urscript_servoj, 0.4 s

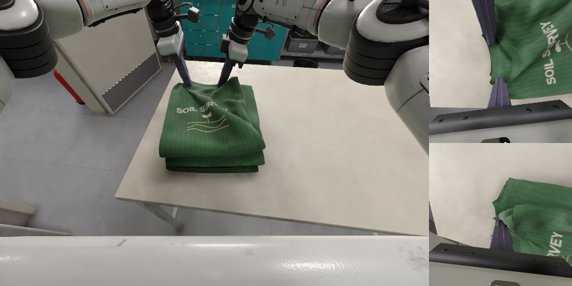R joints 101 -1 -120 32 -48 72 115, 657 -27 877, 11 26 -96, -99 0 -12, 0. L joints 104 5 -122 34 -48 78 112, 649 97 887, 5 -18 -98, -100 1 -6, 0. Torso joints 266. Base. Head 0 55. Camera 142 0 1225, 58 0 -82, 0 -100 0
servoj([1.7686, -0.0139, -2.0883, 0.5534, -0.8392, 1.2612, 2.0099]) # right
rq_move(255) # right
servoj([1.8108, 0.0813, -2.1283, 0.5892, -0.8445, 1.3695, 1.9548]) # left
rq_move(255) # left
set_torso([0.266])
set_base([0.000, 0.000, 0.0000])
set_head([-0.0011, 0.9582])

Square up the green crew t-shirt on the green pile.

servoj([1.7662, -0.0152, -2.0893, 0.5500, -0.8405, 1.2615, 2.0081]) # right
servoj([1.8025, 0.0414, -2.1213, 0.5506, -0.8430, 1.3767, 1.9646]) # left
set_base([0.000, 0.000, -0.0001])
